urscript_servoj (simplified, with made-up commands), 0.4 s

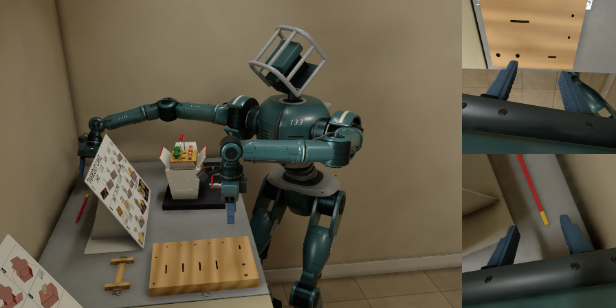R joints 105 77 -123 40 -43 67 101, 457 -689 87, 51 20 -84, 48 -87 8, 60. L joints 102 15 -93 69 -79 94 -7, 539 56 175, 0 -1 -100, -88 -48 0, 60. Torso joints 317. Base. Camera 1478 689 836, -77 -51 -38, -55 83 -2
right: servoj([1.8373, 1.3495, -2.1492, 0.7029, -0.7419, 1.1674, 1.7698])
right: rq_move(117)
left: servoj([1.7872, 0.2578, -1.6253, 1.2015, -1.3718, 1.6402, -0.1233])
left: rq_move(116)
set_torso([0.317])
set_base([0.000, 0.000, 0.0000])

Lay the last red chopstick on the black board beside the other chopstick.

right: servoj([1.6731, 1.2941, -2.1301, 0.6406, -0.5635, 1.0960, 1.8326])
